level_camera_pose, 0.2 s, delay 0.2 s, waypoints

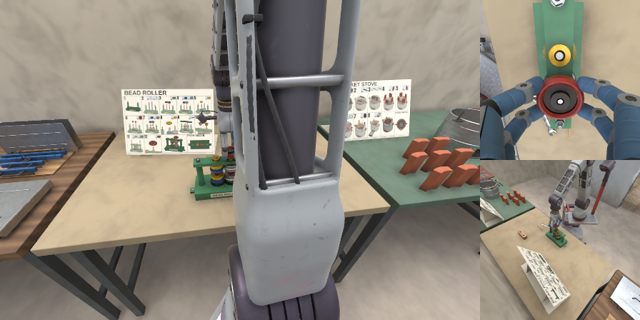R -34 359 527, 0 100 0, -15 0 99, 37, tips 20 -25 145, 18 27 145, -18 28 145, -18 -27 145. Head -56 37. Camera 530, 0 60 80, 100 0 0
R492590382500600500485500599037t500500500i500500500m500500500r500500500 E500500

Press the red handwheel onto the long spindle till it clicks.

R492588381500600500486500599022t498538481i500448468m500447468r501552468 E501500
